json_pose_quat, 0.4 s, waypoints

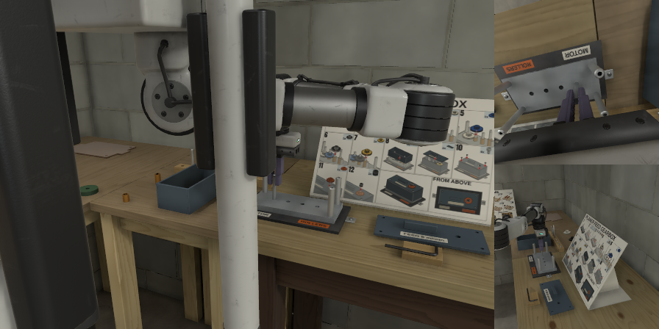R 569 -29 75, 0 1 -100, -1 100 1, 9. Base. Camera -257 -343 399, 86 41 -31, 42 -91 -1
{"arm": {"position": [0.569, -0.029, 0.075], "rotation": [0.001, 0.005, -1.000, -0.003], "gripper": 0.009}, "base": [0.000, 0.000, 0.000]}

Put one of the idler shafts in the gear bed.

{"arm": {"rotation": [0.000, 0.005, -1.000, -0.002], "gripper": 0.024}}
